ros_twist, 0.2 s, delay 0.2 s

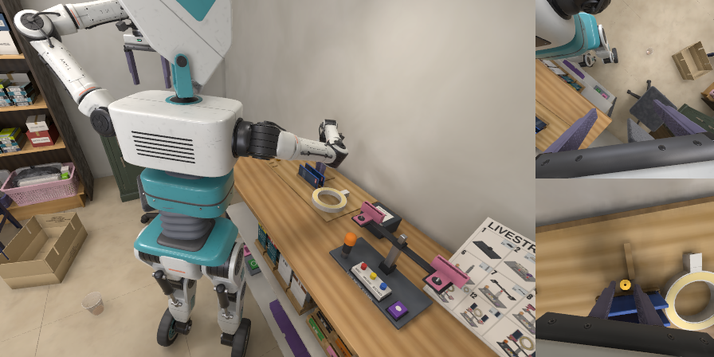R 542 -459 56, 0 0 -100, -92 -38 0, 42. L 339 282 472, 0 0 -100, 0 100 0, 128. Base. Camera -566 -356 720, 82 13 -56, 19 -98 6

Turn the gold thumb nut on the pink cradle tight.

right_twist: {linear: {x: 0.004, y: 0.000, z: -0.024}, angular: {x: 0.00, y: 0.00, z: 0.00}}
right_gripper: {position: 0.042}
left_twist: {linear: {x: 0.000, y: 0.000, z: 0.000}, angular: {x: 0.00, y: 0.00, z: 0.00}}
left_gripper: {position: 0.128}
cmd_vel: {linear: {x: 0.000, y: 0.000}, angular: {z: 0.00}}
